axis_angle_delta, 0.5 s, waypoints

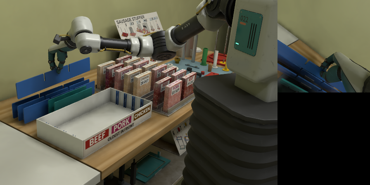R 440 -620 165, 4 -9 -100, 50 -86 9, 0, tips 15 41 124, 24 54 125, 8 54 125, -10 43 56, -22 42 51. Base. Camera 723 692 638, -41 -83 -39, -91 42 6

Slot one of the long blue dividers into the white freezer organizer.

position: -7.5 15.1 -1.7; rotation: -0.38 0.90 -0.20 1.1; gripper: 0.0; thumb: 0.3 2.3 -1.1; index: -0.2 -1.0 -0.4; middle: -0.2 -1.0 -0.6; ring: 0.0 0.1 0.0; little: 0.1 -0.1 0.1
